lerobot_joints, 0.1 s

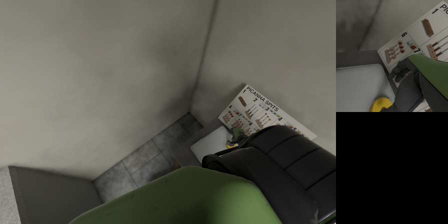R joints -23 35 61 -14 60, 239 -512 79, -1 0 -100, 77 -64 0, 69, tips 15 5 124, 24 88 125, 6 89 125, -10 40 66. Torso joints 935. Base. Camera 111 -27 953, 46 -20 -87, -40 -92 0
{"j1.pos": -22.9, "j2.pos": 34.7, "j3.pos": 60.8, "j4.pos": -13.6, "j5.pos": 60.3, "grip.pos": 71, "thumb_x.pos": 14.9, "thumb_y.pos": 4.9, "thumb_z.pos": 124.2, "index_x.pos": 24.3, "index_y.pos": 88.4, "index_z.pos": 125.3, "middle_x.pos": 6.4, "middle_y.pos": 88.5, "middle_z.pos": 125.3, "ring_x.pos": -9.9, "ring_y.pos": 40.2, "ring_z.pos": 65.9, "t1.pos": 935.3, "forward.pos": 0.0, "left.pos": 0.0, "turn_left.pos": 0.0}

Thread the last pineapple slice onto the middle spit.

{"j1.pos": -25.0, "j2.pos": 36.3, "j3.pos": 55.1, "j4.pos": -6.2, "j5.pos": 62.9, "grip.pos": 71, "thumb_x.pos": 15.0, "thumb_y.pos": 5.2, "thumb_z.pos": 124.2, "index_x.pos": 24.2, "index_y.pos": 88.6, "index_z.pos": 125.3, "middle_x.pos": 6.3, "middle_y.pos": 88.4, "middle_z.pos": 125.3, "ring_x.pos": -9.9, "ring_y.pos": 40.2, "ring_z.pos": 66.0, "t1.pos": 935.4, "forward.pos": -0.1, "left.pos": 0.0, "turn_left.pos": 0.0}
